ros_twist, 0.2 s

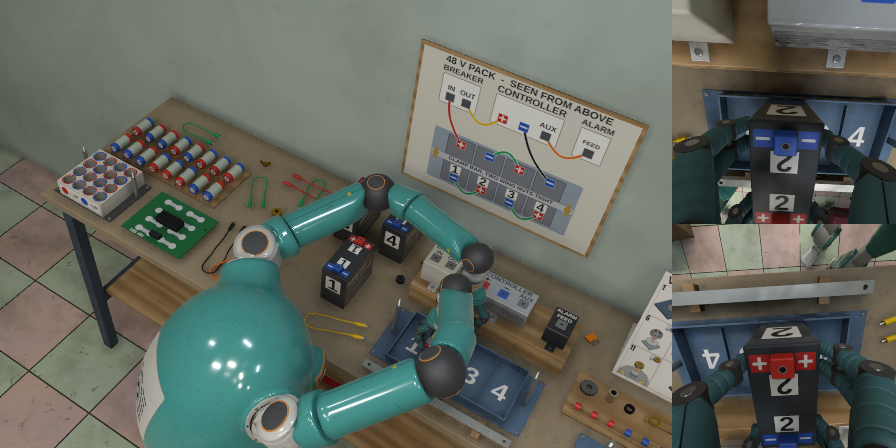R 476 -10 121, 0 1 -100, -71 71 1, 69, tips 0 -45 145, 12 41 147, -12 41 147. L 555 71 121, 1 2 -100, 71 -71 -1, 69, tips 0 45 145, 12 -41 147, -12 -41 147. Base. Camera -49 -909 1603, 18 66 -73, 98 -21 5

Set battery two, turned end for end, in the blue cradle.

right_twist: {linear: {x: -0.001, y: 0.002, z: -0.017}, angular: {x: 0.00, y: 0.00, z: 0.00}}
right_gripper: {position: 0.054}
right_thumb: {thumb_x: 0.000, thumb_y: -0.023, thumb_z: 0.018}
right_index: {index_x: 0.000, index_y: 0.022, index_z: 0.010}
right_middle: {middle_x: 0.000, middle_y: 0.022, middle_z: 0.010}
left_twist: {linear: {x: -0.001, y: 0.000, z: -0.017}, angular: {x: 0.00, y: 0.00, z: 0.00}}
left_gripper: {position: 0.054}
left_thumb: {thumb_x: 0.000, thumb_y: 0.021, thumb_z: 0.012}
left_index: {index_x: 0.000, index_y: -0.022, index_z: 0.010}
left_middle: {middle_x: 0.000, middle_y: -0.022, middle_z: 0.009}
cmd_vel: {linear: {x: 0.000, y: 0.000}, angular: {z: 0.00}}
